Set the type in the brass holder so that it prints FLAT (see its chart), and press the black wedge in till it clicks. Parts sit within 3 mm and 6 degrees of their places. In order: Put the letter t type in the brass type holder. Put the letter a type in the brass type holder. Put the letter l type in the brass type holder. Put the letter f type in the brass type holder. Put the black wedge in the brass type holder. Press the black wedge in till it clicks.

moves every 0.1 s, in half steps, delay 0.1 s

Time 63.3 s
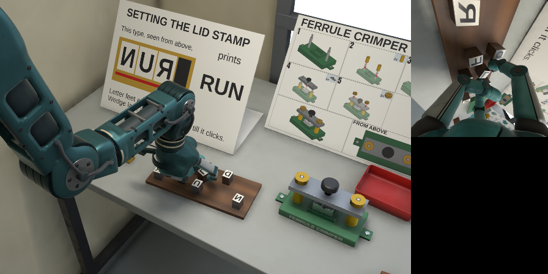C541 R492687429539587531568450554040t500530606i524514653m476514652e443616369

hold
Ri493496500m507496500
hold
hold
hold
Ri498499499m503499499
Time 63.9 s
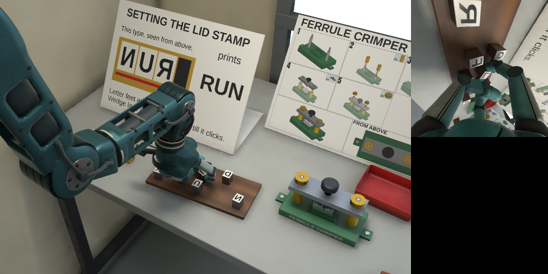C541 R492687429539587531568450554031t500530606i518511653m482511653e443616369

Ri497498499m504498499
Ri496498498m505497499
Ri495497498m505497499
Rm506497499
Ri494497498m506497498
hold
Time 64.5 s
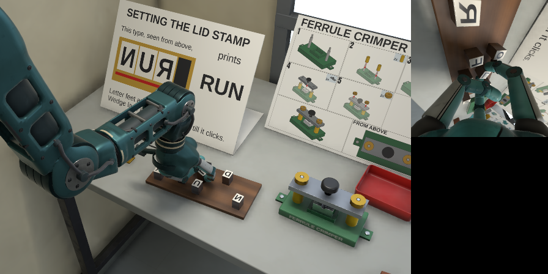C541 R492687429539587531568450554030t500530606i518510653m483510653e443616369

hold
R500476500
R499452503499496498500
R488444514497480499500
R471452526495460497500
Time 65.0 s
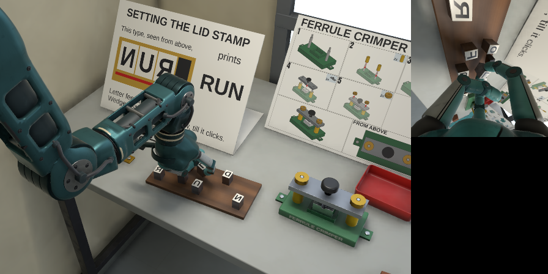C541 R491679430538587533564450558030t500530607i517510653m483510653e442617368

R454470540491440492500
R441488551488426489500
R429498554483418487500
R424498552482418485500
R416500546482418485500
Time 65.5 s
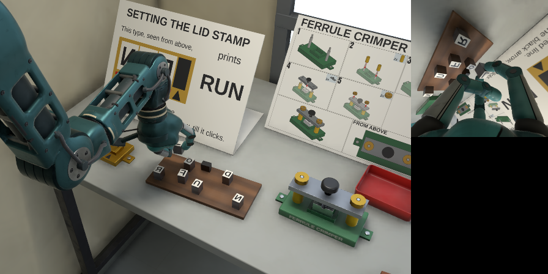C541 R475675443522588541510456589030t500530606i517510653m483510653e440616373

R411500543481418487500
R406498541482418491500
R403496539489416497500
R405498537496416506500
R410502533502418514500
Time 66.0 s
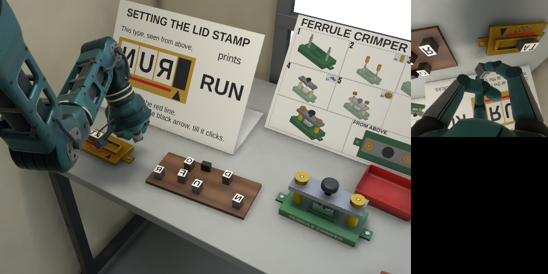C541 R450675453496592538443467575030t500530606i517510653m483510653e435615379

R422506525507428523500
R441512519512442525500
R466520513511464520500
R483528505506484511500
R494526502502496506500
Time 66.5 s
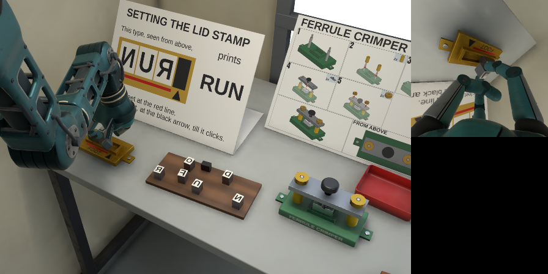C541 R436679458465587536423452542030t500530606i517510653m483510653e435615379

R500522500
hold
R500504500502500499500
hold
R499500498
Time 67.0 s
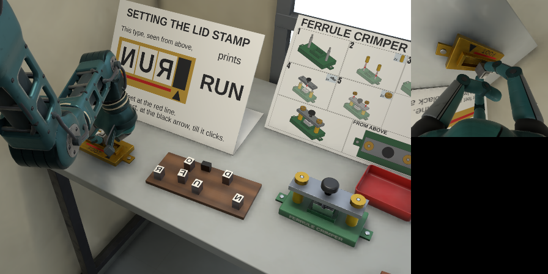C541 R436682458464586536423451541030t500530607i517510653m483510653e435615379

hold
R500504500499500498500
R500510500501498497500
R497508499
R496506495500500500500
R497508499495500504500
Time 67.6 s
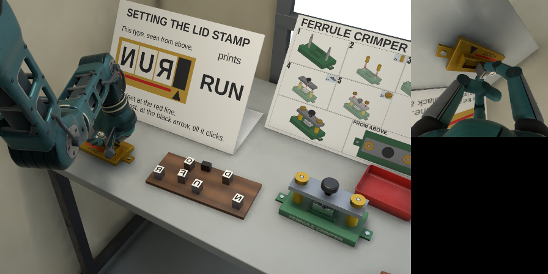C541 R435684458465586537422451540030t500530606i517510653m483510653e435615379

R501510502487500506500
R502510506484500509500i500500499m500500499
R500508506486500509500m501500498
Rm501499497
Rm503498496
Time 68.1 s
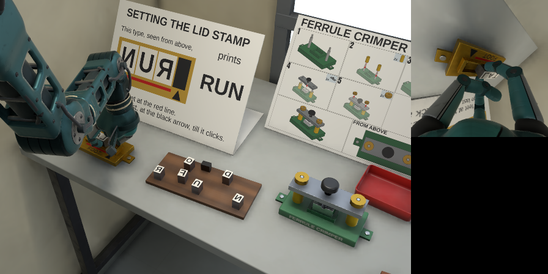C541 R435686458460587528426451545031t500530606i518511652m482510653e437612387

Ri497498499
Ri496498499m504498499
Ri504502500m495503499
Ri508505499m493504498
Ri507504498m493504498
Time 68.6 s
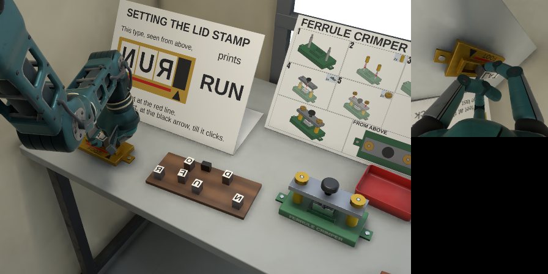C541 R435686458460587528425451545033t500530606i519511652m481511650e436612386

Ri506503500m494504501
R500500500i501501501m498501502
Ri499500501m500500503
Rm502499502
hold
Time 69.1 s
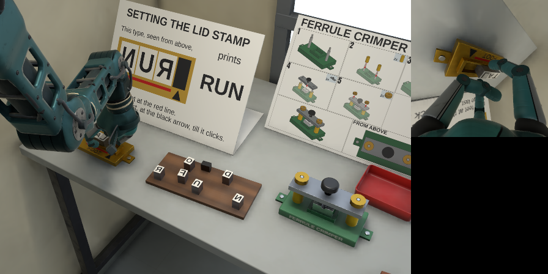C541 R435686458460587528425451545041t500530607i525514652m475514652e437612387

hold
hold
R502476499
R505454496497506497500
R522460484496522487500
R542480468493542477500
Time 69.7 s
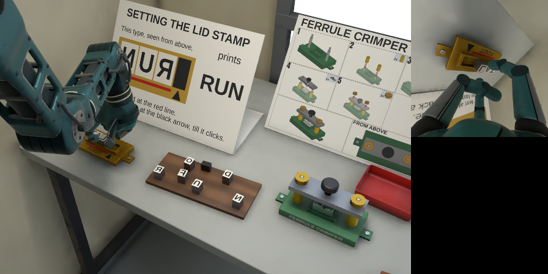C541 R437679457465589529427455551040t500530606i524514652m476514652e436613384

R564492452493562473500
R578494443494574475500
R591498437501580483500
R599500435506584492500
R603500433511584503500
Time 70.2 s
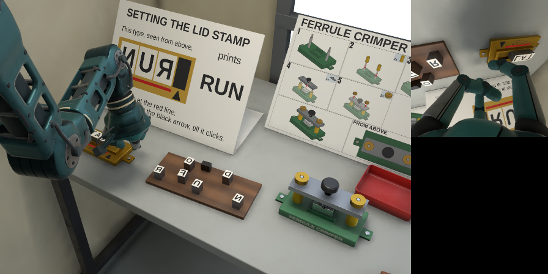C541 R459678443503593537467466588040t500530606i524514652m476514652e436616373

R599498435516580512500
R589498438520572517500
R575500446520560517500
R554506464516542512500
R529512480511524507500
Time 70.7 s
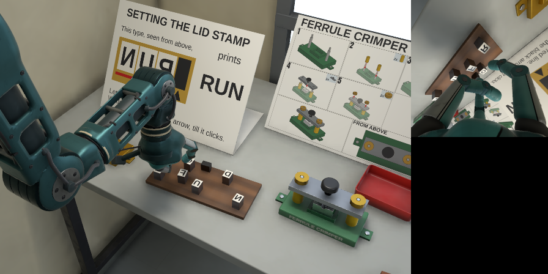C541 R481678428516587546525452584040t500530606i524514652m476514652e438618363

R512518492505510503500
R503518497
R500512500
hold
hold
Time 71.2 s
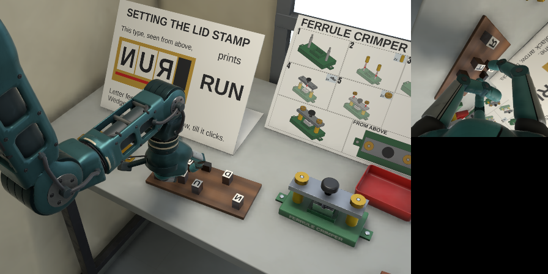C541 R482681427517587547529450581040t500530607i524514652m476514652e438618362

hold
R500510500
R500518500
R500522500
R501520502501500502500
R501516502
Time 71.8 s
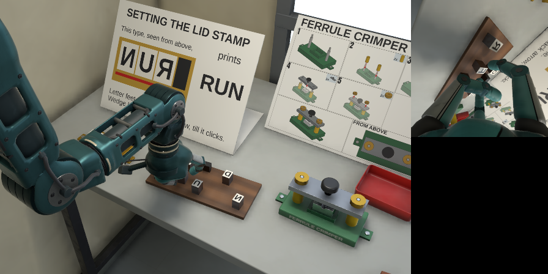C541 R482685427517587547529450582040t500530606i524514652m476514652e438618363

R500512500
hold
hold
hold
Ri492496501m508495501
hold
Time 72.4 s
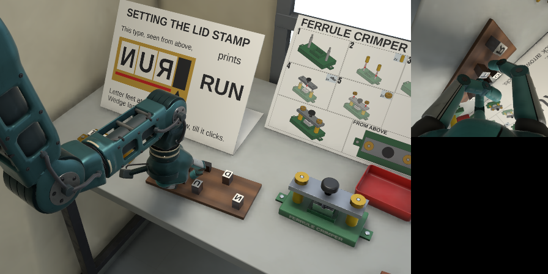C541 R482687428517587547530450581040t500530606i524514652m476514652e438618363

Ri492495500m509495500
Ri494497499
hold
Ri495497499m504498499
Ri493496499m506497498
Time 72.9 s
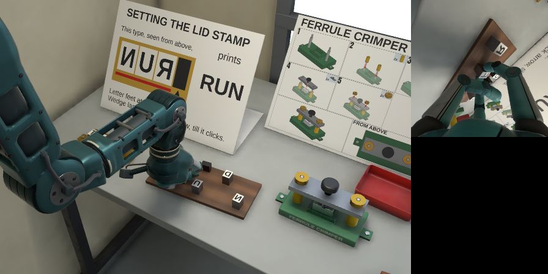C541 R482687428517587547530450581027t500530606i515509653m485509653e438618363

Ri492495498m508496497
Ri490494497m509495496
Ri490494495m510494495
Ri489494494m511494494
hold
hold
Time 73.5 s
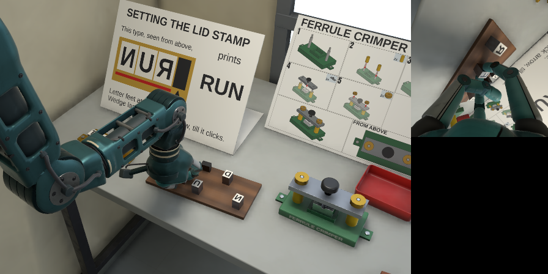C541 R482687428516587547530450581026t500530606i515508654m485509653e438618363

R500496500
R499494498
R495494491500498500500
R489498485
R491502486
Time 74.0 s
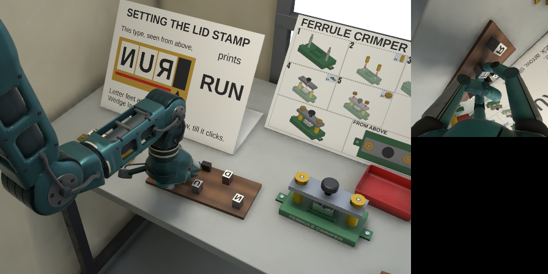C541 R481686426516587547529450582026t500530607i515508653m485509653e437618361

R496506493
R500504500
hold
hold
hold
